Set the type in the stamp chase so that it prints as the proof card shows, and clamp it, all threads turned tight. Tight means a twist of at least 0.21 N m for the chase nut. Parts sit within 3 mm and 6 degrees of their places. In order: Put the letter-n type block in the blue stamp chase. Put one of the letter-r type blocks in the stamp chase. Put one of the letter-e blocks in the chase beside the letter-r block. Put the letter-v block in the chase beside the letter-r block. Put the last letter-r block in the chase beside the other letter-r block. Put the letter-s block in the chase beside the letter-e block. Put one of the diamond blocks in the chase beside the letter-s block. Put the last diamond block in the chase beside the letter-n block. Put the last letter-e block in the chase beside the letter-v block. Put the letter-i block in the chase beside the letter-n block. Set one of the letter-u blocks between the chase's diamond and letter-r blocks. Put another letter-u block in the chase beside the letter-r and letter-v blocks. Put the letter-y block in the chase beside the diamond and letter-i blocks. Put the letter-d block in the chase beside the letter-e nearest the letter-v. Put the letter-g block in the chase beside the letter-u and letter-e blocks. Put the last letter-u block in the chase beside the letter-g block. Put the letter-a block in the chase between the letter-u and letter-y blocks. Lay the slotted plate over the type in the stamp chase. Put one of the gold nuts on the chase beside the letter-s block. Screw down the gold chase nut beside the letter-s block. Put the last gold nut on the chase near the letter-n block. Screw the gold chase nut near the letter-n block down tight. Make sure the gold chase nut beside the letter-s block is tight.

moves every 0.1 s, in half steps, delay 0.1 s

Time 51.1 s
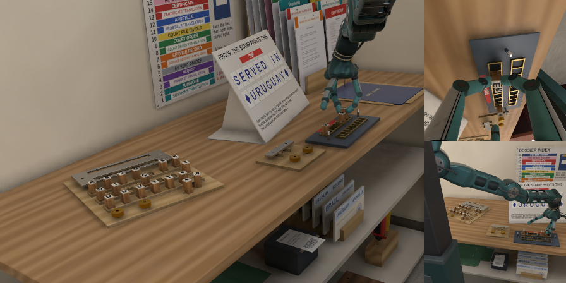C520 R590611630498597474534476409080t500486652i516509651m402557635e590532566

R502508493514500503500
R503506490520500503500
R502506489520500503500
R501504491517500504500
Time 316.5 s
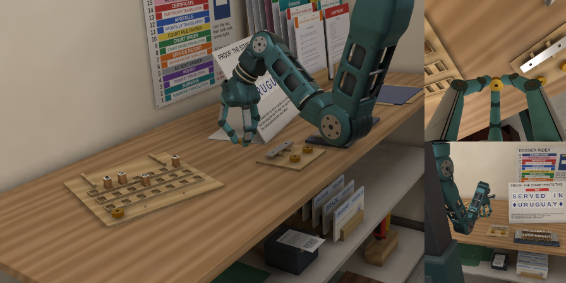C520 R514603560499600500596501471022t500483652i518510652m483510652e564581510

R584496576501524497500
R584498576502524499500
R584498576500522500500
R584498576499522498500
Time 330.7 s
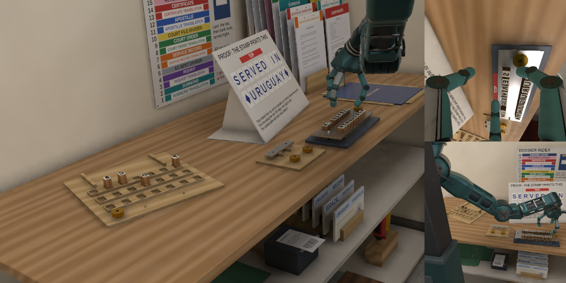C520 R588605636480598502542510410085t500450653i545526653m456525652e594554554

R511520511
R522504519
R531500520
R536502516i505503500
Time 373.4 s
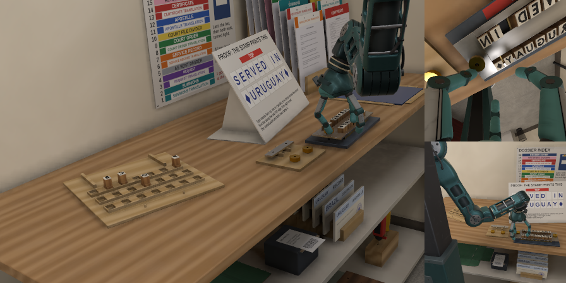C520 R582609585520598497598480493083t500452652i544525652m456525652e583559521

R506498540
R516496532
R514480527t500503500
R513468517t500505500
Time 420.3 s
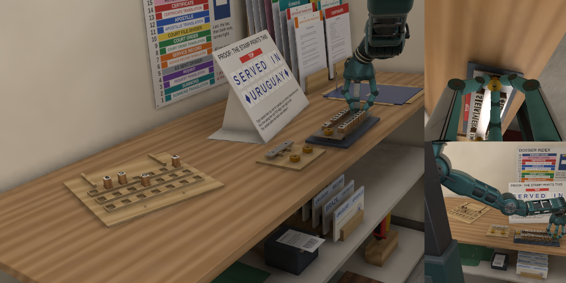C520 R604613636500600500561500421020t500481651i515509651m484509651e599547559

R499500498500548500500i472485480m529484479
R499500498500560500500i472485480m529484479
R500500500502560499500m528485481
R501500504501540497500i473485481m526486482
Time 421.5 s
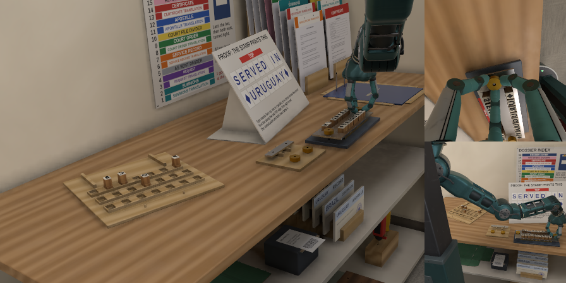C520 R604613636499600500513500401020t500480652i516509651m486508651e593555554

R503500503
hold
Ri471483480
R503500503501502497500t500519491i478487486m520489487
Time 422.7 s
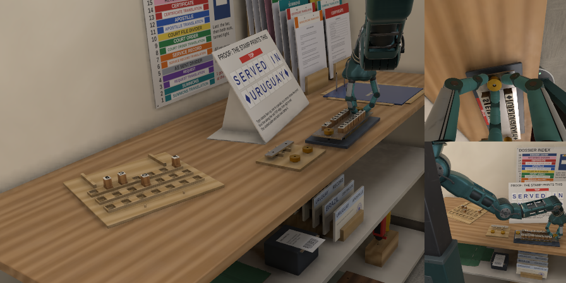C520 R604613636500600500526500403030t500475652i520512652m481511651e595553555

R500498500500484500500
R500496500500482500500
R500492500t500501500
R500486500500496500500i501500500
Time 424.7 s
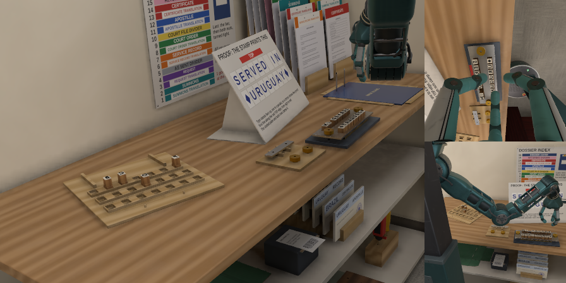C520 R606583621500600500536500407036t500474653i523513652m477513653e597559549

hold
hold
hold
hold
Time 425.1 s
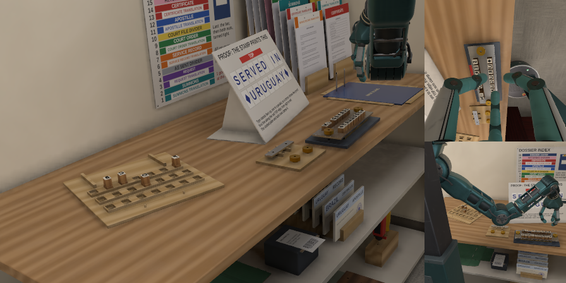C520 R606583621500600500536500407036t500474653i523513652m477513653e597559549

done
